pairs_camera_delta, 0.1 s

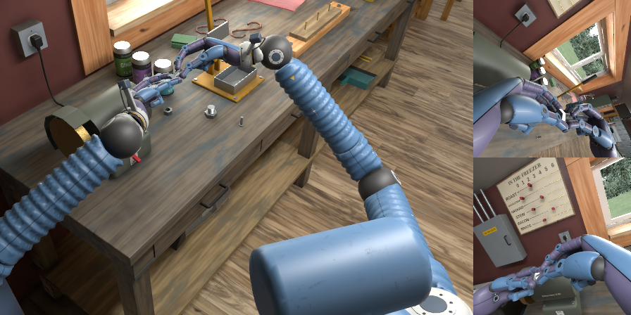R -131 -212 1127, -78 59 -21, -62 -68 39, 9, tips 17 32 144, 25 54 142, 5 57 142, -9 36 58. L -158 -186 1114, 71 -52 47, 65 23 -73, 20, tips 14 -27 145, 24 -63 142, 6 -61 142, -9 -34 59. Camera 964, 6 -72 -69

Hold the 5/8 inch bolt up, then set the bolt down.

R: position x=+8 y=-15 z=+16 rotation rx=+0.7 ry=+1.0 rz=-0.2 grip=+7 thumb thumb_x=+0 thumb_y=-5 thumb_z=+1 index index_x=-1 index_y=+5 index_z=+0 middle middle_x=+0 middle_y=+4 middle_z=+0 ring ring_x=+0 ring_y=+0 ring_z=+1 | L: position x=+0 y=+0 z=+0 grip=-15 thumb thumb_x=+2 thumb_y=-28 thumb_z=-3 index index_x=-3 index_y=+16 index_z=-5 middle middle_x=-1 middle_y=+14 middle_z=-7 ring ring_x=-1 ring_y=-2 ring_z=-1
